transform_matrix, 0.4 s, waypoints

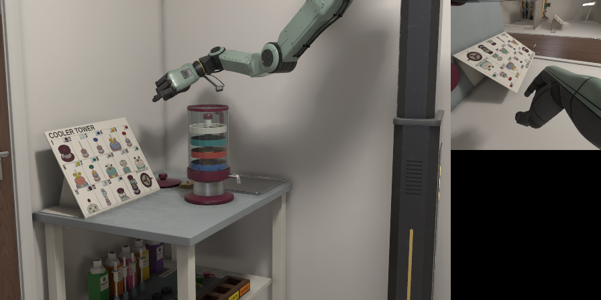R 824 -274 333, 82 -14 -56, 17 98 0, 28, tips 20 24 149, 20 88 150, 8 52 90, -13 48 80. Camera -238 1842 548, 35 -92 -17, -93 -36 -1
matrix: -0.551 0.174 0.816 0.824 0.097 0.985 -0.144 -0.274 -0.829 0.000 -0.560 0.333; gripper: 0.028; thumb: 0.020 0.024 0.149; index: 0.020 0.088 0.150; middle: 0.008 0.052 0.090; ring: -0.013 0.048 0.080

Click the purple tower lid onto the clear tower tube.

matrix: -0.552 0.174 0.816 0.824 0.097 0.985 -0.144 -0.275 -0.828 -0.001 -0.560 0.236; thumb: 0.019 0.024 0.148; ring: -0.013 0.048 0.079
